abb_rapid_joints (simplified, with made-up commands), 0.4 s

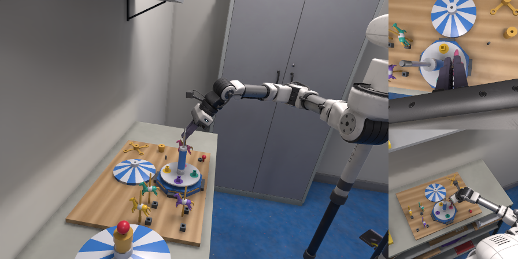R joints 80 85 -87 117 -105 65 23, 763 -126 198, 52 15 -84, 28 -96 1, 4. Torso joints 683. Base. Camera 681 696 611, 6 -91 -42, -99 -12 12
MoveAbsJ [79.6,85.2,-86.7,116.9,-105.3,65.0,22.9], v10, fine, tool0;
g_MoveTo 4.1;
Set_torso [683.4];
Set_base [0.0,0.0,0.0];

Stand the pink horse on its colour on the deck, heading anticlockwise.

MoveAbsJ [79.4,84.8,-87.3,116.2,-105.1,64.7,21.9], v20, fine, tool0;
g_MoveTo 0.5;
